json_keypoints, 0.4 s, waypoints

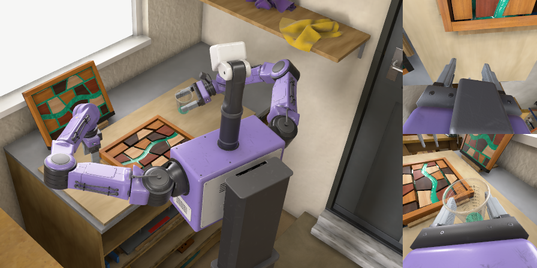R 613 -189 115, 28 88 -38, 95 -21 23, 67. L 510 279 100, 0 0 -100, -100 0 0, 63. Base. Camera -855 772 1457, 61 -45 -65, -56 -83 5
{"right": {"points": [579.6, -295.0, 160.5, 571.9, -180.2, 104.9, 655.0, -198.3, 124.7]}, "left": {"points": [509.5, 279.1, 219.9, 468.7, 279.3, 99.8, 551.3, 279.3, 100.1]}, "base": [0.0, 0.0, 0.000]}

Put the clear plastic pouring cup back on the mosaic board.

{"right": {"points": [598.9, -361.4, 142.8, 590.4, -245.7, 90.0, 673.3, -268.1, 98.0]}, "left": {"points": [509.5, 279.2, 219.8, 468.6, 279.4, 99.7, 551.2, 279.4, 99.9]}}
